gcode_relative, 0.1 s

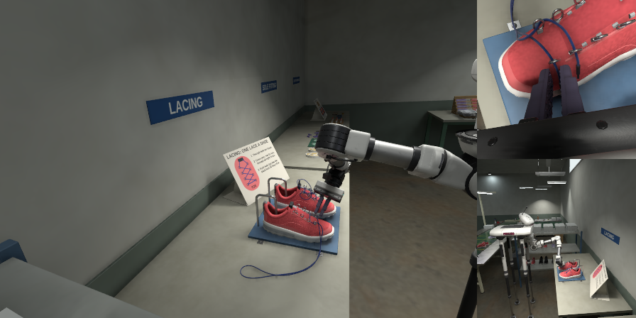R 642 -163 93, 33 62 -72, 95 -22 24, 11. Base. Camera 564 745 639, 40 -86 -32, -92 -39 -9

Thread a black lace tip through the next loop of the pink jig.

G91 G1 X0.1 Y-0.4 Z-0.5
